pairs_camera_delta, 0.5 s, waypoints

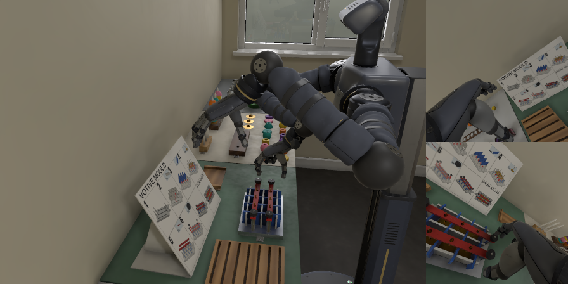R 219 117 1405, 0 91 41, -95 -13 29, 75, tips 15 1 124, 23 91 125, 6 92 125, -10 40 66, -22 39 60. L 21 -2 943, 1 91 41, 98 6 -16, 96, tips 15 12 123, 21 -106 124, 4 -106 125, -13 -107 122, -28 -104 102. Base. Camera 813, -1 -91 -41

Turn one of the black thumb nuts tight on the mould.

R: position x=-20 y=+15 z=-43 rotation rx=+0.0 ry=-30.2 rz=-13.7 grip=-41 thumb thumb_x=+0 thumb_y=+21 thumb_z=+0 index index_x=+0 index_y=-20 index_z=+0 middle middle_x=+0 middle_y=-21 middle_z=+0 ring ring_x=+0 ring_y=+0 ring_z=-1 little little_x=+1 little_y=+1 little_z=+0 | L: position x=+0 y=+0 z=+0 | base forward=+0 left=+0 turn_left=+0.0
